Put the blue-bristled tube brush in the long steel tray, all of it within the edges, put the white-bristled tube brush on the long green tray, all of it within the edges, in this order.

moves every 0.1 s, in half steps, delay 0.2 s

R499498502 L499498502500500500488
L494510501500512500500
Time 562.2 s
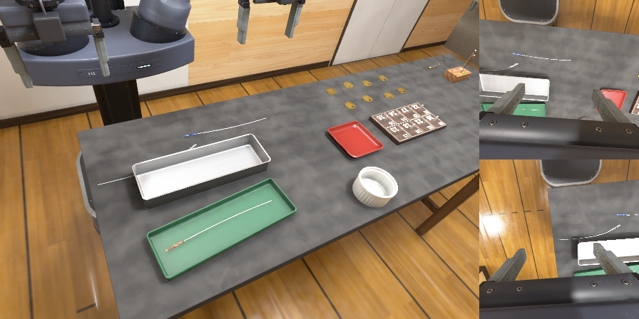C548 R433582363500600500589500546110e372491401 L521574407500600500589500546110e495491477

L489528498500532500472
L483546494500554500500
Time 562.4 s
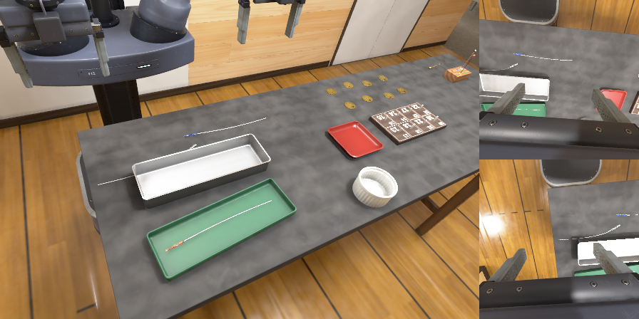C548 R433582363500600500589500546110e372491401 L521574407500600500589500545110e495491477

L478558493500568500466
L475564494500574500500
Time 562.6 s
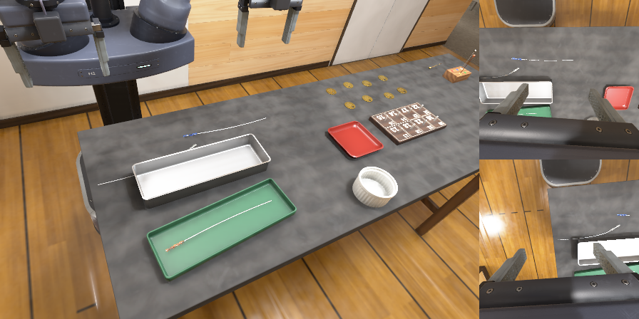C548 R433582363500600500589500546110e372491401 L520578407500600500594500533091e496491476

L475564494500572500478
L477564492498574499500
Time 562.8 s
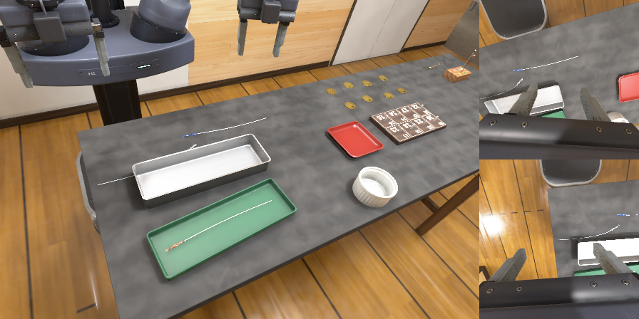C548 R433582363500600500589500546110e372491401 L518585406500600500600500507065e497492474

L477564492498574499482
L477566492500574500500
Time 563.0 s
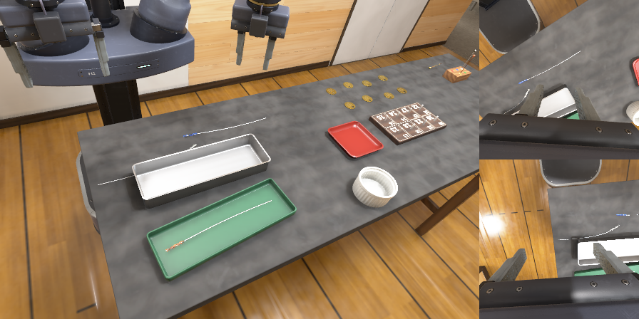C548 R433582363500600500589500546110e372491401 L516591405500600500598500481048e499493471

L475570491500574500488
L473578490500576500500
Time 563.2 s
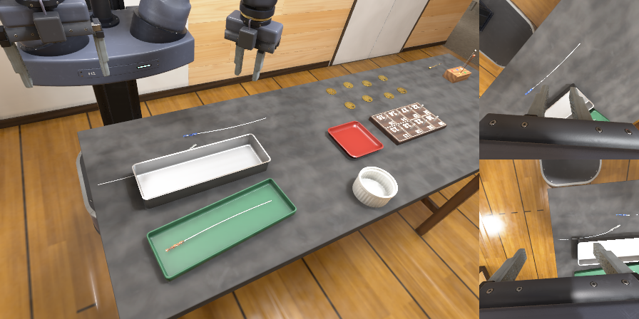C548 R433582363500600500589500546110e372491401 L513598404500600500590500456032e501494468

L473580490498572499500
L474576493500560500500
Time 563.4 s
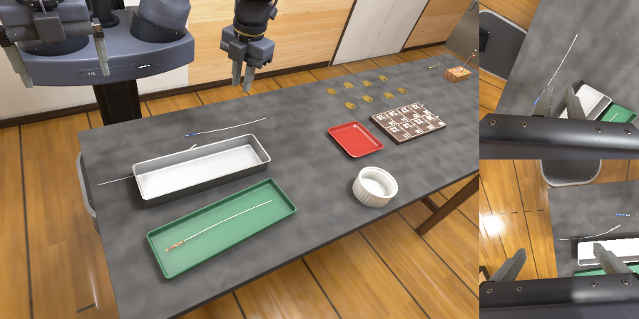C548 R433582363500600500589500546110e372491401 L510608402500600500570500429021e505498462

L480560494499542502500
L487538499499524502500
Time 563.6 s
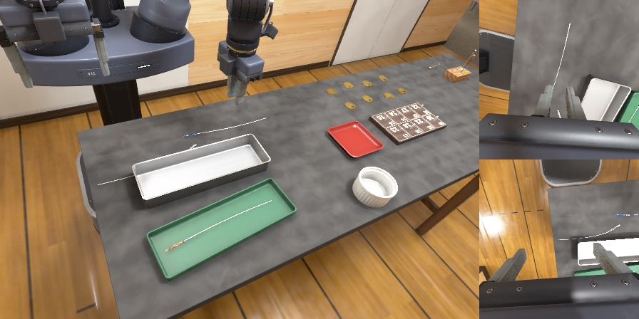C548 R433582363500600500589500546110e372491401 L508615402500600500556500417021e506500459

L494516501498510499500
hold
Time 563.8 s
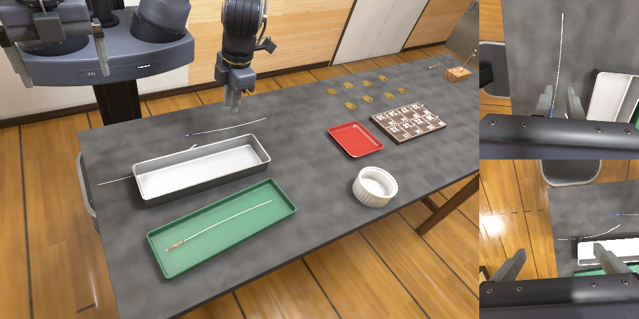C548 R433582363500600500589500546110e372491401 L507620401500600500544501410021e508503454

hold
hold
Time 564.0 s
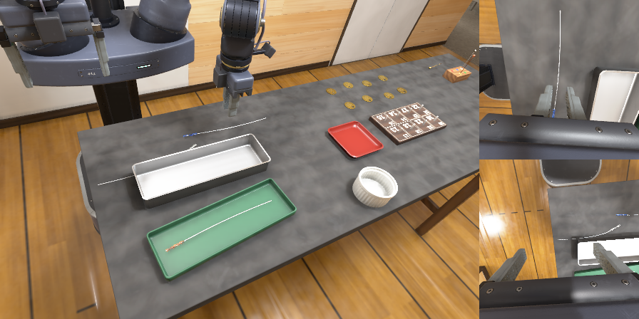C548 R433582363500600500589500546110e372491401 L506622401500600500542500409021e509504453

hold
hold
L499496502
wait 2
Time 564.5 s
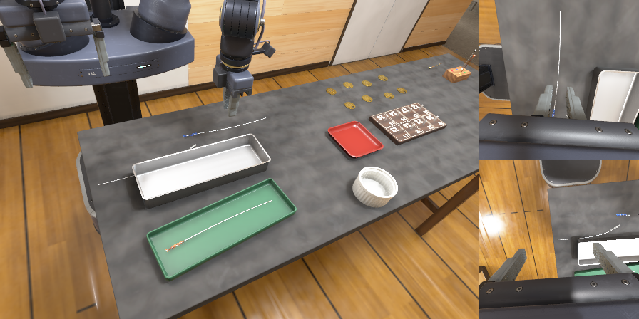C548 R433582363500600500589500546110e372491401 L506621401500600500543500410021e509504453

hold
L498514503
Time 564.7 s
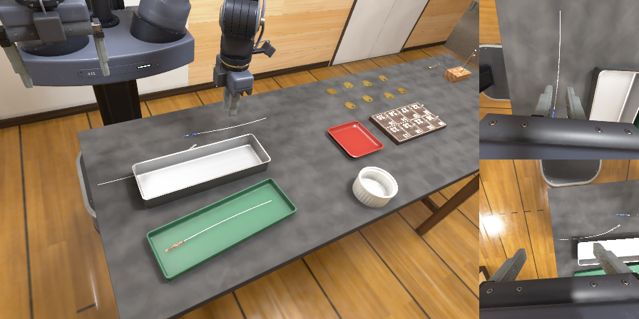C548 R433582363500600500589500546110e372491401 L506621401500600500543500410021e508504453

L500532504
L501552506
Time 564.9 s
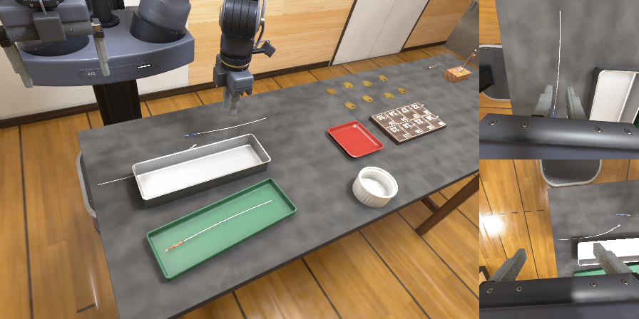C548 R433582363500600500589500546110e372491401 L506621401500600500543500410021e508504453

L501558506502500501500
L500550504
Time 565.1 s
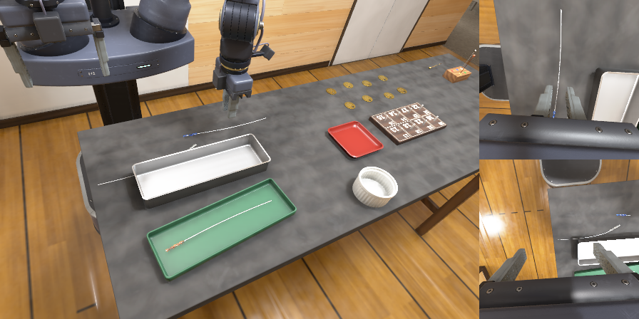C548 R433582363500600500589500546110e372491401 L506624401500600500543500410021e509505451

L499534502
L499516502
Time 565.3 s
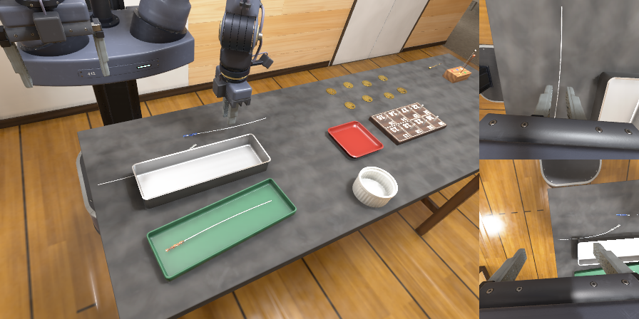C548 R433582363500600500589500546110e372491401 L506630402500600500543501410021e511508448

hold
hold
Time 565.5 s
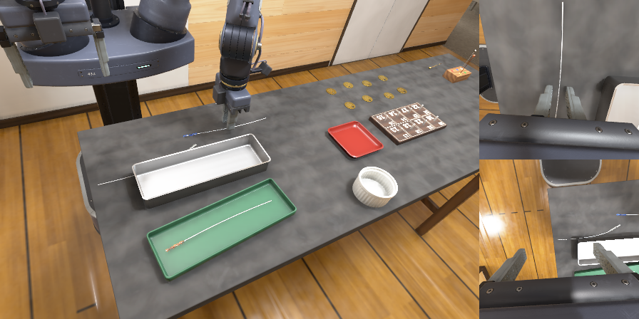C548 R433582363500600500589500546110e372491401 L507634402499600501543501410021e511510445

hold
L497500501
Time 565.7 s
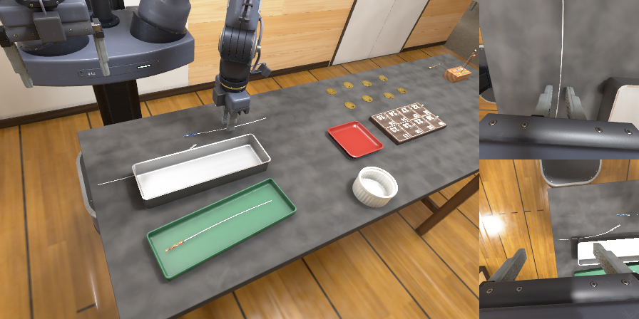C548 R433582363500600500589500546110e372491401 L506635402500600501543501410021e511511444

L497504501
L499506502
L499508502
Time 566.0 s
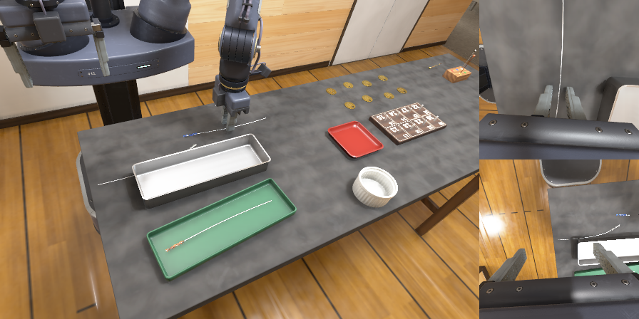C548 R433582363500600500589500546110e372491401 L506635402500600501543501410021e511511444

L499508502
L499508502
